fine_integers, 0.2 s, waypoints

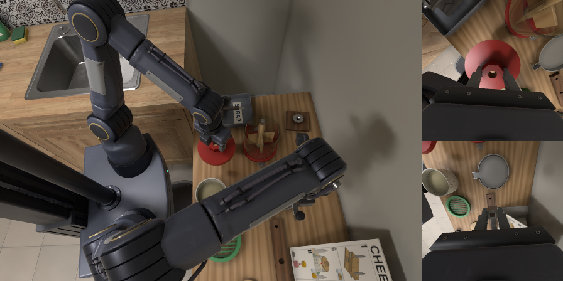R 538 -167 258, 0 0 -100, 99 -17 0, 21. L 379 79 152, 1 0 -100, 65 -76 0, 46. Base. Camera 373 -289 886, -1 46 -89, 97 -20 -11
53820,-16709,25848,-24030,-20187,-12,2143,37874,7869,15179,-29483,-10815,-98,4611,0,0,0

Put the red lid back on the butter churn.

53839,-16637,25866,-24116,-20058,15,0,43577,8517,24315,-24151,-20032,-23,3626,19,69,-7
